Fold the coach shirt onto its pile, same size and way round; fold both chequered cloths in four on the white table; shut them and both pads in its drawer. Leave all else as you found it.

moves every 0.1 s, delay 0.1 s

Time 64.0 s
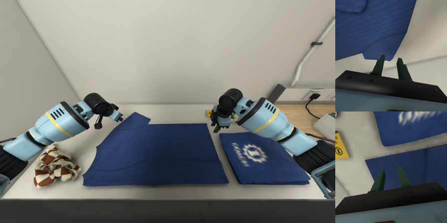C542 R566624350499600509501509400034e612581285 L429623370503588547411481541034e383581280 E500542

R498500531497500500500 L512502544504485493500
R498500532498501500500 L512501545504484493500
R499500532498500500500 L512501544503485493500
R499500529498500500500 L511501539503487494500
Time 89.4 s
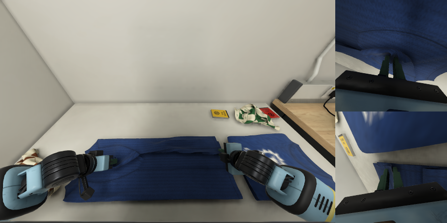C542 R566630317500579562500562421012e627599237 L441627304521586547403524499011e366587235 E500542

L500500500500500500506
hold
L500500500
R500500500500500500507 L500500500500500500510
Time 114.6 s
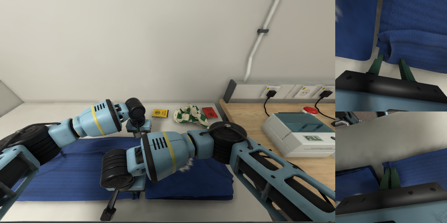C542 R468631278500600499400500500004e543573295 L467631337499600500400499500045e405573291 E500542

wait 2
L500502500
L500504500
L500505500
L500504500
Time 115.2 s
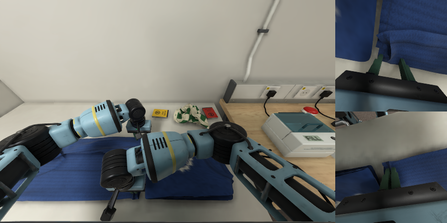C542 R468631278500600499400500500004e543573295 L467632337499600500400499500045e405573290 E500542

L500505500
L499505500500500500494
hold
L498505500500500500490
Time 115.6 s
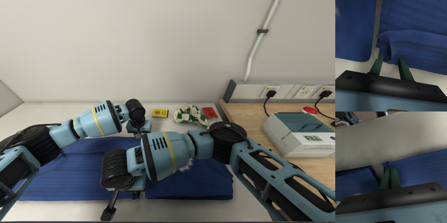C542 R468631278500600499400500500004e543573295 L467633337500600500400500500039e405574291 E500542

hold
L498504500500500501494
L497504500
L497504500500500501493
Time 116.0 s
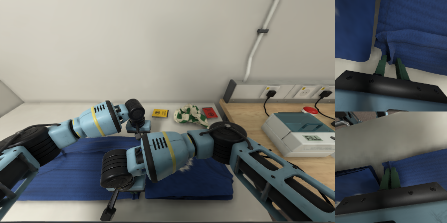C542 R468631278500600499400500500004e543573295 L467633337500600500400500500026e404574290 E500542

hold
L498504499499500500494
L497504499
L497505500500499500495
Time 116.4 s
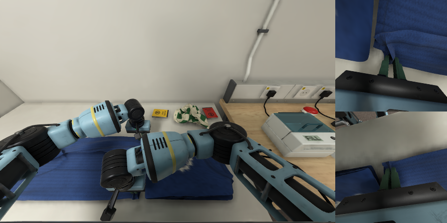C542 R468631278500600499400500500004e543573295 L466633337500600500400500500013e404574290 E500542

hold
L498504500500500501495
hold
L498505500
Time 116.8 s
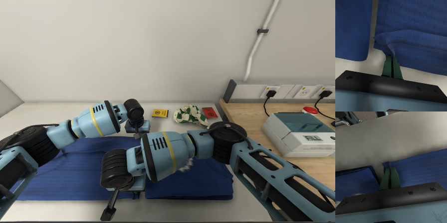C542 R468631278500600499400500500004e543573295 L465633337500600500400500500003e403574290 E500542

hold
hold
L498504500
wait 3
R500498500 L499500499
R500495500 L499496499
R499490500 L499489500
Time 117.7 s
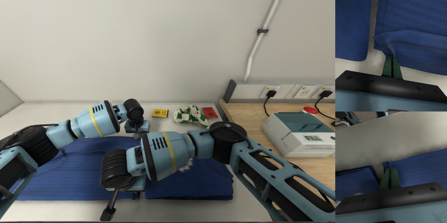C542 R468630278500600499400500500004e543573295 L465632337499600500400499500003e403574290 E500542

R499487500501500500500 L500482500
R500483500 L502477499
R501480499500500501500 L503476498499499501500
R502477498500500502500 L504474499499499503500
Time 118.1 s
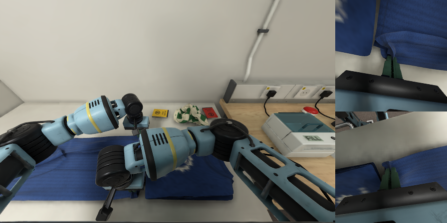C542 R468624278499600500400499500004e543571296 L465624336499600500400499500002e403571290 E500542

R503475498500500503500e506487505 L506474499499500504500
R503474498500500504500 L506473498500501504500
R503475498500500504500 L505474498500500504500
R502478498500500503500 L505478499500500503500
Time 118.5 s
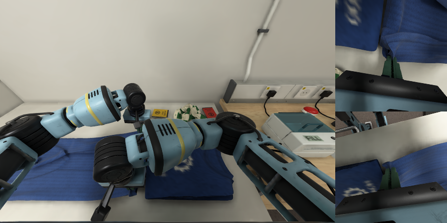C542 R469612277493600501400493500004e546565298 L467612336493600500400493500002e406564294 E500542

R502481498500500502500 L504481499500500503500e507486506
R502485499500500502500 L503485500e505486504
R501490499 L502490500500500502500e503488503
R501495500 L501495500e502493502
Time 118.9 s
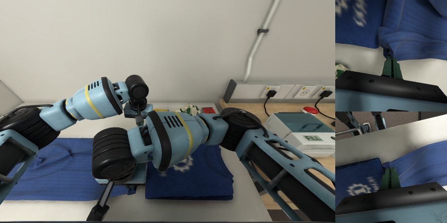C542 R470605276490600501400490500004e547563299 L469605336490600500400490500002e408560295 E500542

R500499500499500500500 Le501498501
hold
hold
hold
hold
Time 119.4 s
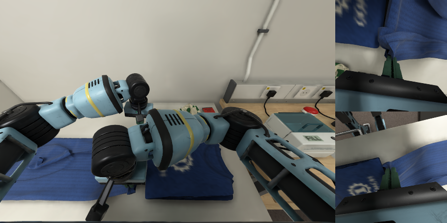C542 R470604276490599500401490500004e548562299 L469605336489599500401489500002e408558296 E500542

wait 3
R501496499 L501496499
R502491499 L502491499500500499500
R503486500500500499500 L504485500e501487502
R505483500 L504481500500500499500e501480502
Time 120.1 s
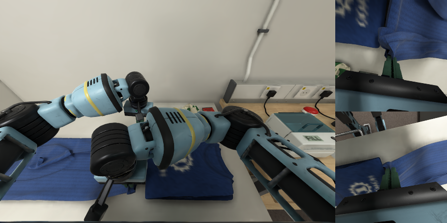C542 R470602276490599500401490500004e548561299 L469602335490600500400490500002e408557296 E500542

R506478499500500498500e501477503 L505477500500500498500e501480502
R506474499e502468504 L506474499e501479501
R506473499500500498500e501471502 L506473499499500498500e502477501
R506472499500500498500e502471501 L506471499500500498500e503478501
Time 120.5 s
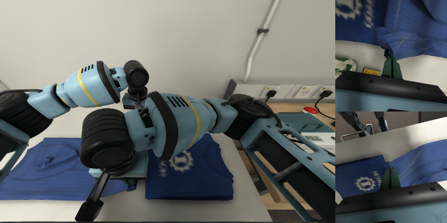C542 R473592276492600500400492500004e548552300 L472592335492600500400492500002e409549296 E500542

R507473499500500498500e503468500 L507472499500500498500e504483500
R508474499500500498500e504473499 L508473499500500498500e505481500
R512474500500500497500e506479499 L511472500500500497500e507477500
R515476500500500497500e510477499 L515476500500500497500e510481501
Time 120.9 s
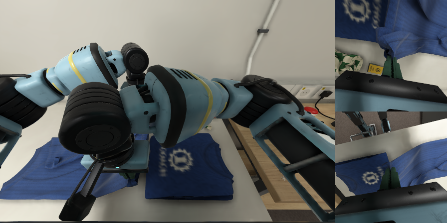C542 R477579276495600500400495499004e550538300 L476579335496600500400496500002e411538297 E500542

R517476500500500496500e513472498 L517476501500500497500
R518478500500500496500e513474497 L518477501500500497500
R521486500500500496500e517478497 L520485500500500497500
R524496500499500496500e520482497 L524496500500500497500
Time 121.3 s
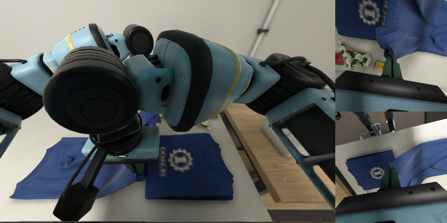C542 R484570275500600501400500499004e556527299 L483570335500600500400500500002e417533298 E500542

R527502501499500496500 L528502501500500496500
R529506501500501496500 L529506501500500496500
R529509500500501496500 L528509500501500496500
R527510500500500496500 L526511500501500496500
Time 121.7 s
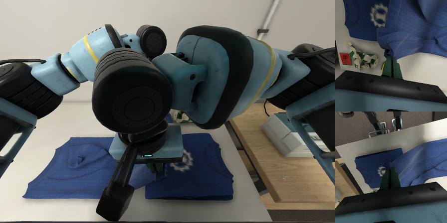C542 R496572276505600500400505500004e566526299 L495572335506600500400506500002e425534300 E500542

R525514500500500495500 L525514500500500495500
R523517500500500495500 L524517500500500495500
R522518501500500496500 L523519501500499496500
R522518501500500496500 L523519501500500496500
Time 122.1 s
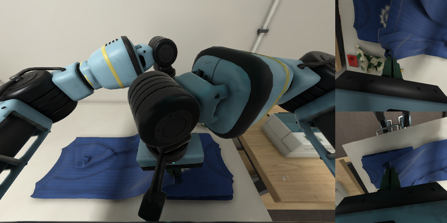C542 R505578276511599500401511500004e571529299 L504578335511599500401511500002e429538301 E500542

R523519500500500495500 L523519500500500496500
R523518500500500496500 L522518500501500495500
R523518500500500496500 L522519500501500495500
R522518500500500496500 L522519500500500496500
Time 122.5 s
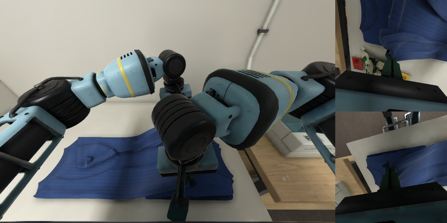C542 R515586276516599500401516500004e578533299 L514586335517598500402517500002e435543301 E500542

R522519500500500495500 L522520500500500496500
R521520500500500496500 L521520500500500496500
R520521500500500496500 L520521500500500496500
R520521500500500496500 L520521500500500496500
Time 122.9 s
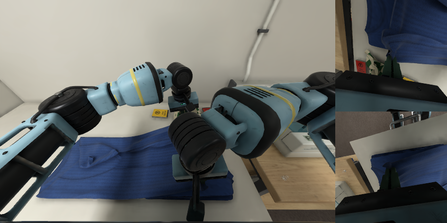C542 R524595276522598501402522500004e585538299 L523594335523597500403523499002e440549302 E500542

R520520500500500496500 L520521500501500496500
R519520500500500497500 L520521500501500496500
R520521500500500497500 L520521500500500497500
R520521500500500496500 L520522500500500497500
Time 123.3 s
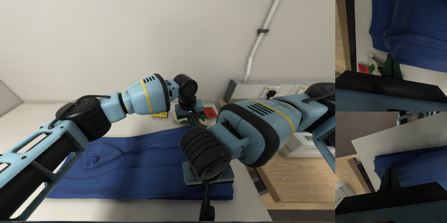C542 R533604276527596500404527500004e591543297 L532604335528596500404528500002e446555301 E500542

R519521500500500496500 L519521500500500496500
R518521500500500497500 L518522500500500496500
R515519500500500498500 L515519501
R513516500500500498500 L513516500501500498500
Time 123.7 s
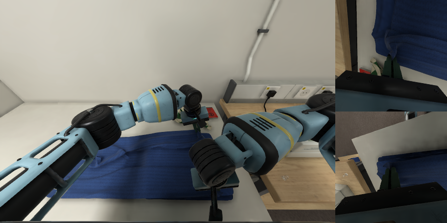C542 R542614276532595501405532500004e598550295 L541614335533595499405533500002e454562299 E500542

R510512500500500498500 L510513500
R506508500500500498500 L507509500500500498500
R503505500 L504505500
hold
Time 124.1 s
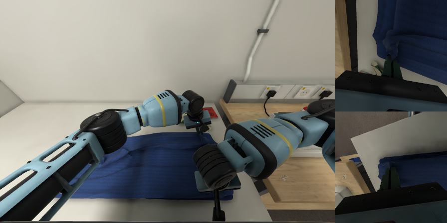C542 R545618276534594500406534500004e599552294 L544618335534594500406534500002e457565298 E500542

hold
hold
hold
hold
hold
hold
hold
hold
hold
hold
hold
hold
L500500500
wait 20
R502500500e502496500 L502500500
R504501500 L503501500
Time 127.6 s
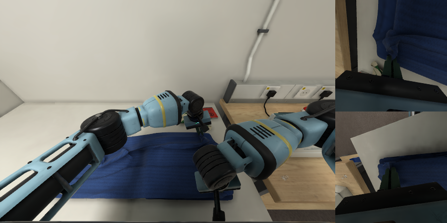C542 R545619276534594500406534500004e600552294 L544618335535594500406535499002e457565297 E500542

R506501500 L505502500
R507502500 L507503499
R508502500 L509503499
R509503500 L509503500501500501500
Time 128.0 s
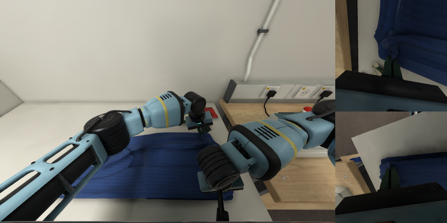C542 R547619276534594501406534500004e602551293 L546619335535594500406535499002e459565297 E500542

R509502500 L509503500
R508502500 L508502500
R506501500 L506502499
R504501500 L503501500
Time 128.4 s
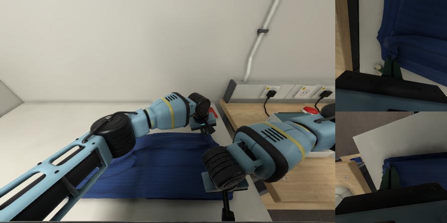C542 R551620276534594501406534500004e606552290 L550620334534594500406534500002e464565295 E500542

L502501500
L501500500
hold
hold
hold
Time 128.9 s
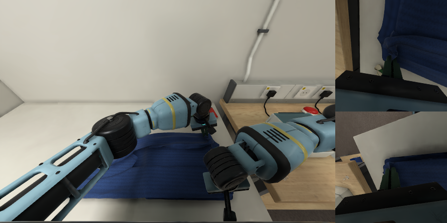C542 R551620276534594501406534500004e606552290 L551620334534594500406534500002e465565295 E500542

L500500500500500500510
L500500500500500500504
R501500500499500500510
R501500500499500500507 L500500500500500500497
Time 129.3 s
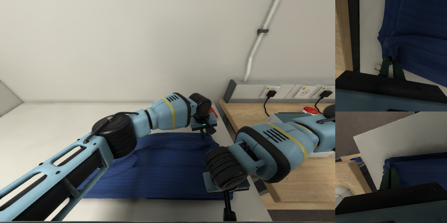C542 R551620276534594500406534500005e606552290 L550620334534594500406534500004e465565295 E500542

L501500500500500500507
hold
L500500500
hold
R500500500500500500510 L500500500500500500510
